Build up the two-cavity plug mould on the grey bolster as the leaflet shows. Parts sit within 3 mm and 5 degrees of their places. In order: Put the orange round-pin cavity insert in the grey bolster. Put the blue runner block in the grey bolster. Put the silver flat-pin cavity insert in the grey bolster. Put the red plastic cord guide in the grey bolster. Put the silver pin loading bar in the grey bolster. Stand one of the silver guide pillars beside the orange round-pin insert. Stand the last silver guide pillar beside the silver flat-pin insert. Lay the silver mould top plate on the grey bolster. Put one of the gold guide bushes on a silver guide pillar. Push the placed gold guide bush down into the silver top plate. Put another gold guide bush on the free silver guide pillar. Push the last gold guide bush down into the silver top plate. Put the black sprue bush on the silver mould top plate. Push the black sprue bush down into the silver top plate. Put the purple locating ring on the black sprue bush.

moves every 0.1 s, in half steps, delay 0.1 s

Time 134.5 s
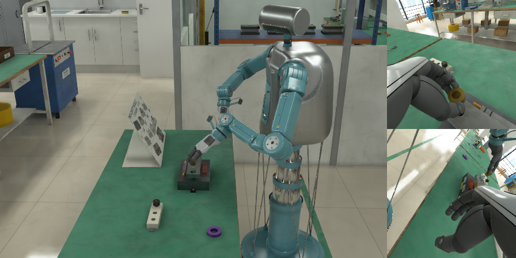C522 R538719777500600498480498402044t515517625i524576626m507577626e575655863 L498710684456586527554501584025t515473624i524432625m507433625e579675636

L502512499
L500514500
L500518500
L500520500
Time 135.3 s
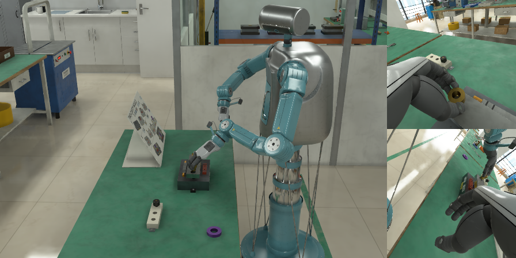C522 R538719777500600498480498402044t515517625i524576626m507577626e575655863 L498718684457586527554501584025t515473624i524432625m507433625e580676637

L499518498
L500516500
L502512499
hold
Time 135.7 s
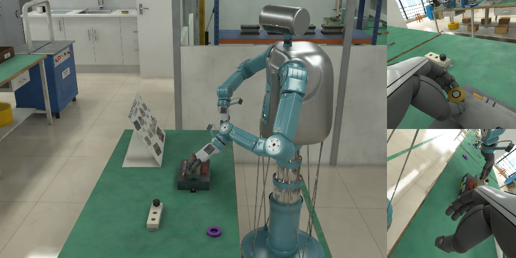C522 R538719777499600498480498402044t515517625i524576626m507577626e575655863 L498720684456586526554502584025t516473624i524432625m507434625e581677638

hold
L500502500t500492498i499505499m499504499e495496496
L500498500t500497500i500502500m500501500
L500498500500500500500t500501500i500499500m500499500
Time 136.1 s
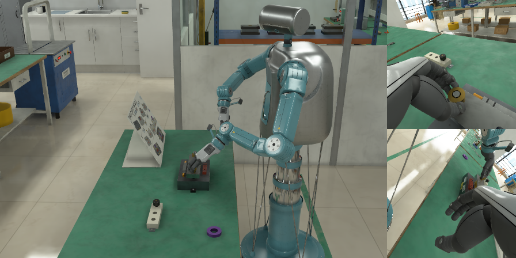C522 R538719777500600498480498402044t515517625i524576626m507577626e575655863 L498720684456586526554502584026t516473624i524432625m506434625e581677637

L500498500499500498500t500501500i500499500
L498496501491500489500t500501500i500498500m500498500
L495492503484500477500t500502500i500498500m500497500
L493488504480500470500t500504500i500496500m500496500
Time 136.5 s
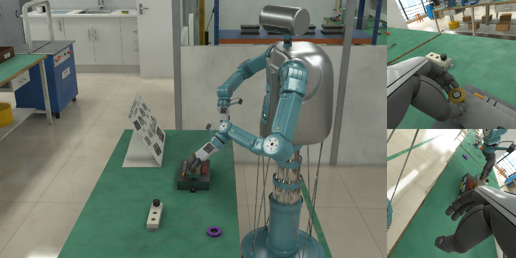C522 R538719777499600498480498402044t515517625i524576626m507577626e575655863 L498720684461589523554502584029t516475624i524430625m507432625e579677638

L493486504479500468500i500498500
L493486504479500468500t500503500i500498500m500497500
L493488504479500468500t499502500m500497500
L493488504479500468500t499502500
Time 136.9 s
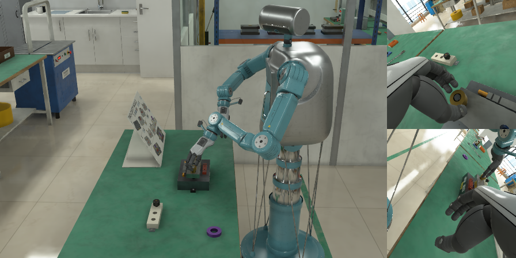C522 R538719777499600498480498402044t515517625i524576626m507577626e575655863 L497718684480597511555502584036t516478624i524427625m507428625e569677645

L493490504481500471500i499499500
L497492502487500482500
hold
L500500500
